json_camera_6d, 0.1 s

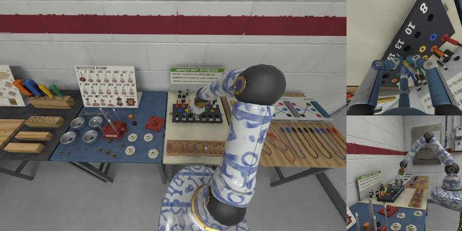R 139 -16 841, -3 33 94, -7 -94 32, 9, tips 0 -11 146, 12 7 147, -12 7 146. Base. Camera 728, 0 -63 -78
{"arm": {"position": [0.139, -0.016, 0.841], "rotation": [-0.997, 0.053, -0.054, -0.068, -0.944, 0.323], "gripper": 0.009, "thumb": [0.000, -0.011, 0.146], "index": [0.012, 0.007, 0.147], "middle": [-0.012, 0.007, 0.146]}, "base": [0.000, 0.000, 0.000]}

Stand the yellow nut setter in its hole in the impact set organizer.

{"arm": {"position": [0.120, -0.044, 0.864], "rotation": [-0.996, 0.069, -0.055, -0.078, -0.984, 0.163], "gripper": 0.000, "thumb": [0.000, -0.010, 0.145], "index": [0.006, 0.005, 0.144], "middle": [-0.006, 0.005, 0.144]}, "base": [0.000, 0.000, 0.000]}
